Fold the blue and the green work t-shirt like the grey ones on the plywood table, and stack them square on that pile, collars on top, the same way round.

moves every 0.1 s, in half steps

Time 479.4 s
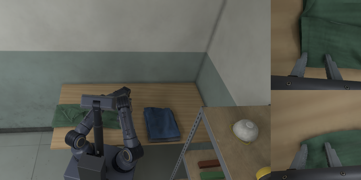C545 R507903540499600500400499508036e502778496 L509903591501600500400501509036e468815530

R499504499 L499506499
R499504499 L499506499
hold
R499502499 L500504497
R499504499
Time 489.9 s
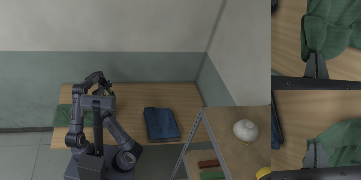C545 R481863549544590505411544489002e473781475 L475863601543590505410543489002e427786527

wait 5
B499502500
B497508500
B494518500
B491528500
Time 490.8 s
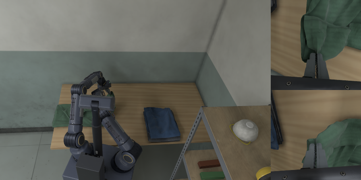C545 R478863548543590505411544489002e469781475 L472863601543590505410543489002e423786527

B488537500
B485543499
R501498499 B482551499
B480557500
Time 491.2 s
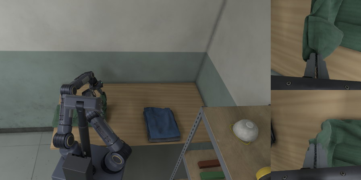C545 R459863546543590505411544489002e450781472 L453863598543590504410543489002e404786524

B480560500
B478564500
B477567499
B478565500
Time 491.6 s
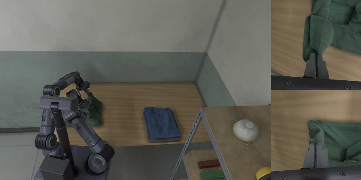C545 R430863542544590505411544489002e422781468 L424863595543590504410543489002e376786521

B478565500
B478562500
B480558499
B482554499
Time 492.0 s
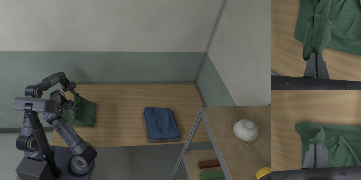C545 R402863538544590505411544489002e394781465 L396863591543590504410543489002e348786517

B485546500
B487539500
B490529500
B492521500
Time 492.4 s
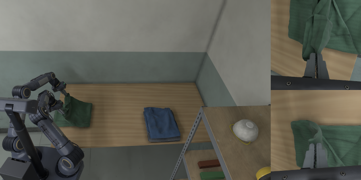C545 R384863536544590505411544489002e376781463 L378863589543590504410543489002e330786515

B496511500
hold
hold
hold
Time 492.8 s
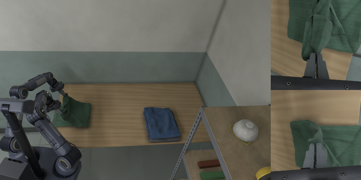C545 R382863536544590505411544489002e373781462 L376863588543590504410543489002e327786515

hold
hold
hold
hold
hold
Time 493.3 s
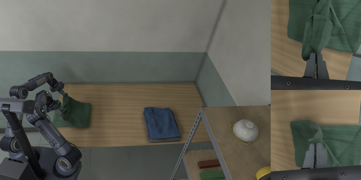C545 R381863536544590505411544489002e373781462 L375863588543590504410543489002e327786514

hold
hold
R497504497500500497500 L494502497501500496500
R490508496502500493500 L489508497502500493500
R485514496502498490500 L483514497502498490500
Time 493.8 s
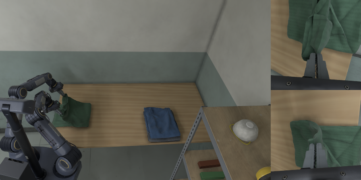C545 R380865536547588505412547489002e371782462 L374865588546589505412546490002e325786514

R482520495502498487500 L480518497502498487500
R482524495503500486500 L476522495502498484500
R479526495503498483500 L475526497503498483500
R479528495503498483500 L476528495503498483500
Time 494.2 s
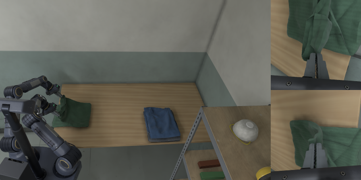C545 R375870535556582507418557489002e365789462 L368870588556583507418556489002e317788515

R480530494502498484500 L476530495503498483500
R483532494503498486500 L479532495503498483500
R483532494503500486500 L480532497502498484500
R485534496502500484500 L483534497502500484500
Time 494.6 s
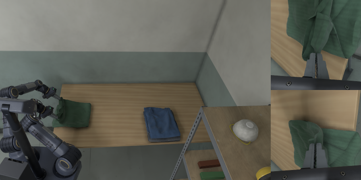C545 R371877535565575509425566490002e358799462 L363877588565575509425566489002e309792517

R486536497502498484500 L483534497503500486500
R486536497502498487500 L483536497503498486500
R487534496503498489500 L486534497503498486500
R490536496502498487500 L486536497502498487500
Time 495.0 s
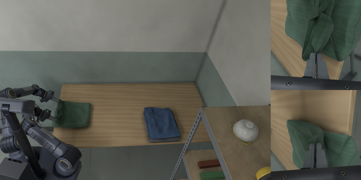C545 R368885534572568511432573490002e354809463 L360885587573568511433573490002e301799519

R490536496502500487500 L489536497502498487500
R493536496503500489500 L489534497503498489500
R494532497503498492500 L492530497502500490500
R497526497502498493500 L494524497502500493500
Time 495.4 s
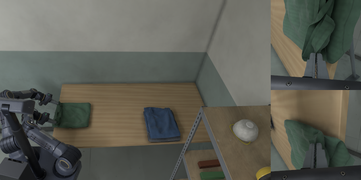C545 R366892534577563512438578490002e351818464 L358892587577562512438578490002e296807520

R499518499500500494500 L497518497500500494500
R500510497 L499508499e489520503
hold
hold
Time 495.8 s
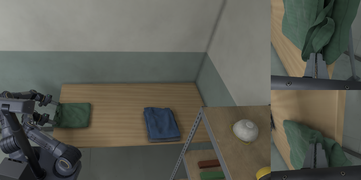C545 R366895534579561512440580490002e351822465 L357895587579561512440580490002e293811521

hold
R501498499
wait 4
Re508492511
Re517482523
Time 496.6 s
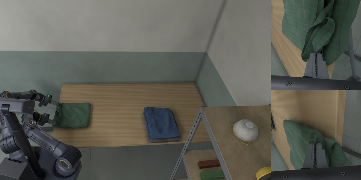C545 R366895534578561512440579490002e351821465 L357895587579561512440580490002e293811521

Re521480527
R501498499501500499500e519486526 L500500497
R497504497501500496500e510506519 L497504497501500496500
R492510497502500493500e503524514 L493508496503500492500
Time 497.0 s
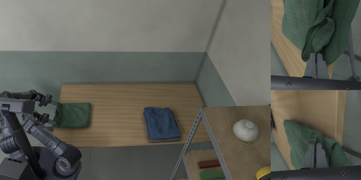C545 R365895534579560513441580491002e355818470 L357895587579560512441580491002e293812520

R489512497502500490500 L489512497502498490500
R490510498503500489500 L489512497502498490500
R494506497 L494506497503500494500
R500502497
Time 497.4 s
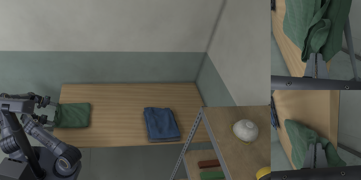C545 R363898534583554513447584492002e354825471 L354898587583554514446584491002e289816520

hold
L503498497
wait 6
R503498497500500500518 L501498499500500500518
hold
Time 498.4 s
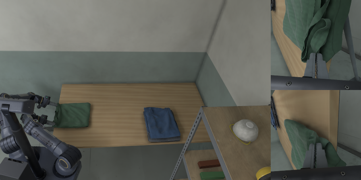C545 R363898534583554513446584492002e354825471 L355898587583555514446584492002e289816520

hold
hold
hold
hold
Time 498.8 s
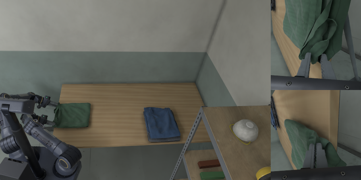C545 R363898534583554513446584492002e354825471 L355898587583555514446584492020e289816520

hold
hold
hold
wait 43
R500498497
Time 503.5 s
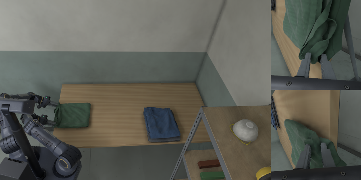C545 R363898534583554513446584492020e354825471 L355898587583555514446584492020e289816520

R496498499 L497496494
R490496498 L492494494
R485492496500500503500 L486492494500502503500
R479488495498502507500 L482490493497502506500
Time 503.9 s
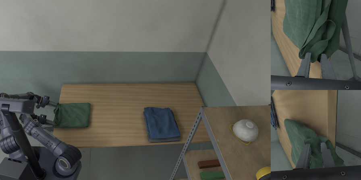C545 R360897534582555513445583492020e354826471 L352897586582556513445583492020e288815520

R476484495498502510500 L480484494497502508500
R477482497497502511500 L482480493497502511500
R477476497497502514500 L482476493497504514500
R480474497497502517500 L483474494497502517500
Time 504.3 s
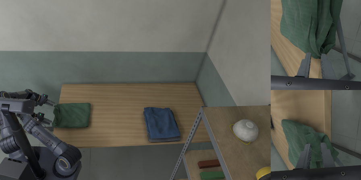C545 R355893533578562511439579491020e355823472 L348893585578562510439579491020e290809518

R486474497498502518500 L487474496500502517500
R489476497500502517500 L492474494500502517500
R492478497500502514500 L494478494498502516500
R494484497498500510500 L497482497498500513500
